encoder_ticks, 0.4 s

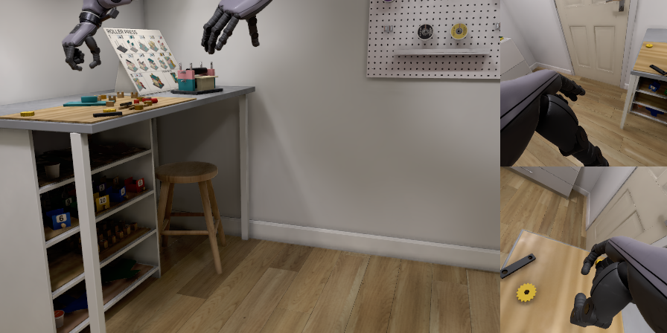R joints -31 26 111 26 -49 -2, 286 -360 930, -13 2 -99, 98 17 -13, 17, tips 16 24 109, 23 69 110, 5 43 74, -11 40 66, -27 38 59. L joints -55 14 135 38 -46 -8, 159 199 1003, -11 -40 -91, -98 21 3, 96, tips 15 12 123, 26 -105 124, 5 -106 125, -16 -106 122, -40 -102 103. Torso joints 767. Base. Camera 813 1092 998, -60 -76 -24, -78 62 -1
1701,2339,3313,2339,1487,2031,17,16,24,109,23,69,110,5,43,74,-11,40,66,-27,38,59,1423,2208,3585,2479,1524,1957,96,15,12,123,26,-105,124,5,-106,125,-16,-106,122,-40,-102,103,767,0,0,2048

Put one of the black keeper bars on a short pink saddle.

1794,2271,3228,2544,1406,1531,17,16,24,109,23,69,110,5,44,74,-11,40,66,-27,38,58,1423,2210,3585,2480,1525,1958,96,15,12,123,26,-105,124,5,-106,125,-16,-106,122,-40,-102,103,767,0,0,2048
